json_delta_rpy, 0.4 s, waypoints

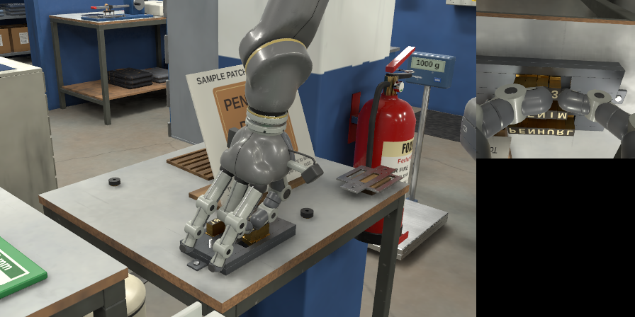R 485 21 47, 11 -7 -99, 58 81 0, 5, tips 0 -15 158, 30 108 169, 0 12 160, -30 108 169. Base. Camera 418 760 446, 11 -93 -35, -99 -12 1

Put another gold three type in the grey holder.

{"arm": {"position": {"x": 2.1, "y": -4.9, "z": -3.3}, "rotation": {"roll": 3.6, "pitch": 4.6, "yaw": 0.1}, "grip": 0.00, "thumb": {"thumb_x": 0.0, "thumb_y": 2.1, "thumb_z": -1.1}, "index": {"index_x": 0.0, "index_y": 0.1, "index_z": -0.3}, "middle": {"middle_x": 0.0, "middle_y": -3.8, "middle_z": -1.9}, "ring": {"ring_x": 0.0, "ring_y": -0.1, "ring_z": 0.1}}, "base": {"forward": 0.2, "left": 0.0, "turn_left": 0.0}}
